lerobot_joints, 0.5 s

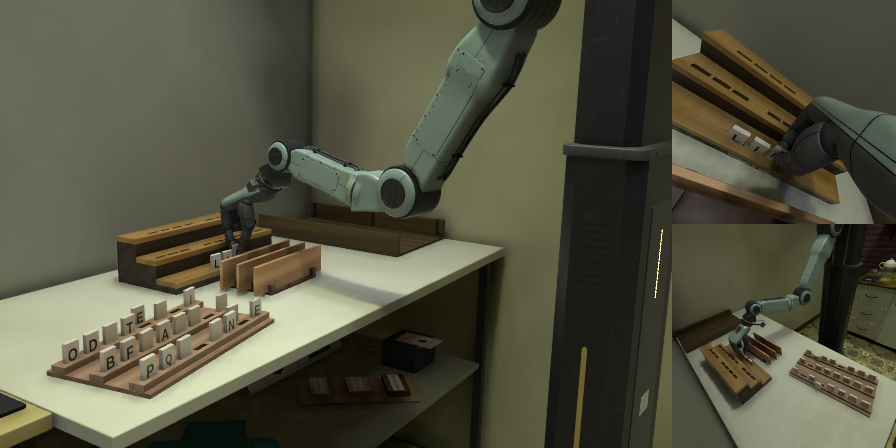R joints 6 25 77 4 -62 -6, 765 -40 68, 7 0 -100, 100 -1 7, 0, tips 20 46 149, 22 68 150, 8 53 78, -14 50 69. Torso joints 647. Base. Camera -456 1198 477, 59 -78 -20, -80 -60 1
{"j1.pos": 6.0, "j2.pos": 25.3, "j3.pos": 77.3, "j4.pos": 4.0, "j5.pos": -61.6, "j6.pos": -6.2, "grip.pos": 0, "thumb_x.pos": 19.6, "thumb_y.pos": 45.6, "thumb_z.pos": 148.6, "index_x.pos": 21.7, "index_y.pos": 68.3, "index_z.pos": 150.0, "middle_x.pos": 7.9, "middle_y.pos": 52.8, "middle_z.pos": 78.1, "ring_x.pos": -13.6, "ring_y.pos": 49.7, "ring_z.pos": 69.5, "t1.pos": 646.9, "forward.pos": 0.0, "left.pos": 0.0, "turn_left.pos": 0.0}

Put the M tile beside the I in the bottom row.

{"j1.pos": 6.0, "j2.pos": 25.2, "j3.pos": 76.6, "j4.pos": 4.0, "j5.pos": -60.7, "j6.pos": -6.2, "grip.pos": 0, "thumb_x.pos": 19.6, "thumb_y.pos": 49.1, "thumb_z.pos": 148.1, "index_x.pos": 21.7, "index_y.pos": 65.8, "index_z.pos": 149.5, "middle_x.pos": 7.9, "middle_y.pos": 53.8, "middle_z.pos": 78.1, "ring_x.pos": -13.6, "ring_y.pos": 50.7, "ring_z.pos": 69.5, "t1.pos": 646.9, "forward.pos": 0.0, "left.pos": 0.0, "turn_left.pos": 0.0}
